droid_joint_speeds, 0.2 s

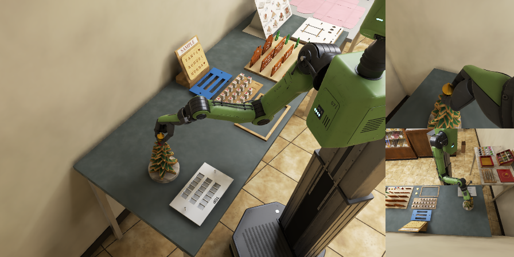R joints 12 16 106 -74 63, 582 -266 215, 38 28 -88, 64 -77 2, 3, tips 23 35 123, 16 60 124, 7 46 62, -11 43 56. Torso joints 891. Base. Camera 655 496 1159, -17 -63 -76, -97 25 1

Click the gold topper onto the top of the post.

[0.02, 0.00, 0.14, -0.17, 0.01, 1.00, 0.000, 0.000, 0.000, 0.000, 0.000, 0.000, 0.000, 0.000, 0.000, 0.000, 0.000, 0.000, 0.002, 0.000, 0.000, 0.00]
